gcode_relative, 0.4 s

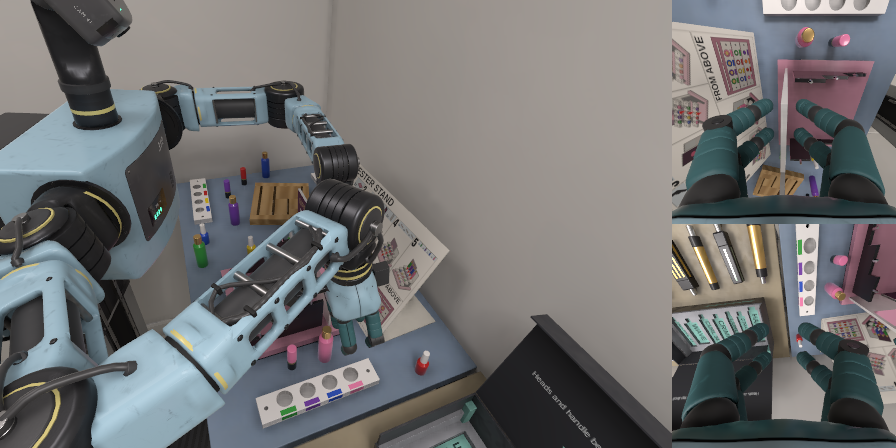R 453 -271 313, 15 3 -99, -20 98 0, 29, tips 19 -23 131, 19 23 131, -19 23 131, -19 -23 131. L 444 -20 233, 2 1 -100, -95 -30 -3, 23, tips 18 20 131, 19 -19 131, -19 -19 131, -19 20 131. Base. Camera 364 -598 767, 12 78 -61, 99 -9 7

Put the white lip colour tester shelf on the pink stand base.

T1 G91 G1 X0.0 Y0.0 Z0.0 A0.0 B0.0 C0.0 S29.1
T2 G91 G1 X-0.3 Y0.5 Z18.7 A0.0 B0.0 C0.0 S25.4
